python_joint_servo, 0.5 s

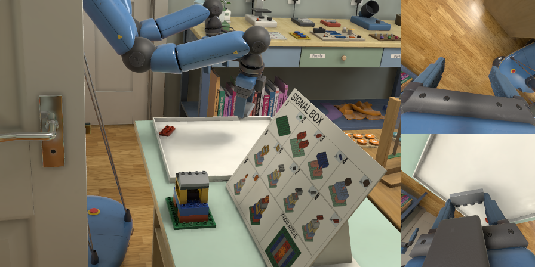R joints 1 30 78 17 -111 26, 597 -166 119, -5 27 -96, -36 -90 -24, 63. L joints 17 13 99 2 -104 120, 521 342 80, 14 0 -99, -68 -73 -10, 94. Torso joints 657. Base. Camera 470 -1627 673, 0 91 -41, 100 3 7
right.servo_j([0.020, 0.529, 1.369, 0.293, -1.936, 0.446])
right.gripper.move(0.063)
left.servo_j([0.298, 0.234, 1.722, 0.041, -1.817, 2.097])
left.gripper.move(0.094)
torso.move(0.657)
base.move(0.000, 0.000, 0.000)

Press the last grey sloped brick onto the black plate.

right.servo_j([0.053, 0.499, 1.503, -0.032, -1.982, -0.350])
right.gripper.move(0.053)
